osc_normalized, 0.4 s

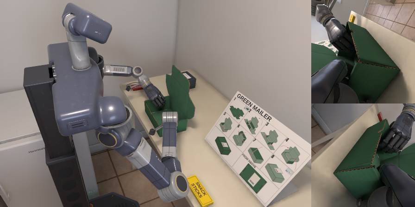R 434 21 19, 44 -1 -90, 3 100 0, 6, tips 12 36 123, 21 57 124, 4 57 125, -13 57 121, -27 60 109. L 445 241 32, 50 -13 -86, 8 99 -11, 23, tips 14 -28 123, 21 -66 124, 4 -67 123, -12 -67 122, -28 -69 109. Base. Camera -25 -803 881, 32 74 -59, 92 -38 2

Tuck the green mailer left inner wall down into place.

[0.000, 0.000, 0.000, 0.000, 0.000, 0.000, 1.00, 0.000, 0.000, 0.000, 0.000, 0.000, 0.000, 0.000, 0.000, 0.000, 0.000, 0.000, 0.000, 0.000, 0.000, 0.000, 0.007, 0.016, -0.001, -0.020, 0.000, -0.023, 0.86, 0.005, -0.040, -0.023, 0.002, 0.036, -0.015, 0.000, 0.022, -0.007, 0.000, 0.011, 0.000, 0.000, 0.012, 0.000, 0.000, 0.000, 0.000]
